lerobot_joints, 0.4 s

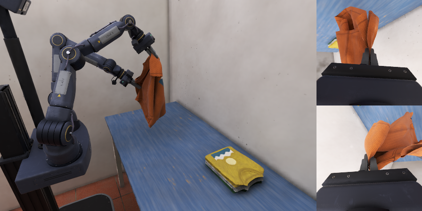R joints -63 55 -87 44 34 79 -55, 602 -22 551, 61 -6 -79, -67 49 -56, 4. L joints -6 12 10 113 127 -14 -170, 539 120 348, 72 -26 -64, 54 78 30, 3. Torso joints 573. Base. Camera 210 -984 731, 35 84 -42, 92 -40 -4
{"right_j1.pos": -63.1, "right_j2.pos": 55.0, "right_j3.pos": -87.0, "right_j4.pos": 43.8, "right_j5.pos": 33.6, "right_j6.pos": 79.0, "right_j7.pos": -55.0, "right_grip.pos": 4, "left_j1.pos": -5.8, "left_j2.pos": 12.3, "left_j3.pos": 9.7, "left_j4.pos": 113.3, "left_j5.pos": 127.2, "left_j6.pos": -14.1, "left_j7.pos": -169.7, "left_grip.pos": 3, "t1.pos": 572.7, "forward.pos": 0.0, "left.pos": 0.0, "turn_left.pos": 0.0}

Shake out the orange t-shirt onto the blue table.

{"right_j1.pos": -63.1, "right_j2.pos": 55.0, "right_j3.pos": -87.0, "right_j4.pos": 43.8, "right_j5.pos": 33.5, "right_j6.pos": 79.1, "right_j7.pos": -55.0, "right_grip.pos": 6, "left_j1.pos": -5.9, "left_j2.pos": 12.3, "left_j3.pos": 9.7, "left_j4.pos": 113.3, "left_j5.pos": 127.2, "left_j6.pos": -14.1, "left_j7.pos": -169.7, "left_grip.pos": 0, "t1.pos": 572.8, "forward.pos": 0.1, "left.pos": 0.2, "turn_left.pos": 0.0}
